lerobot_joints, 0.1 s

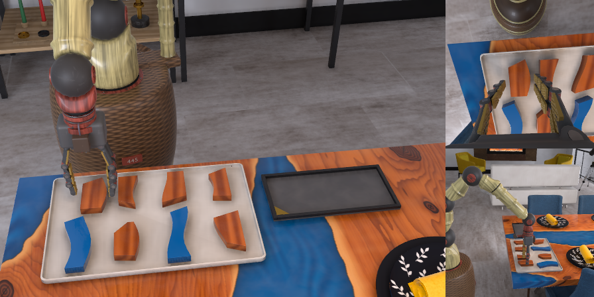R joints 18 5 31 98 0 46 -2, 521 -154 834, 0 0 -100, 26 96 0, 70. Torso joints 60. Base. Camera 1505 -245 1678, -73 30 -62, 37 93 1
{"j1.pos": 17.5, "j2.pos": 5.3, "j3.pos": 30.7, "j4.pos": 97.9, "j5.pos": 0.1, "j6.pos": 46.0, "j7.pos": -2.4, "grip.pos": 53, "t1.pos": 60.4, "forward.pos": 0.0, "left.pos": 0.0, "turn_left.pos": 0.0}

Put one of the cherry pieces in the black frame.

{"j1.pos": 17.5, "j2.pos": 5.8, "j3.pos": 31.1, "j4.pos": 97.8, "j5.pos": 0.2, "j6.pos": 45.3, "j7.pos": -2.4, "grip.pos": 53, "t1.pos": 60.4, "forward.pos": 0.0, "left.pos": -0.1, "turn_left.pos": 0.0}
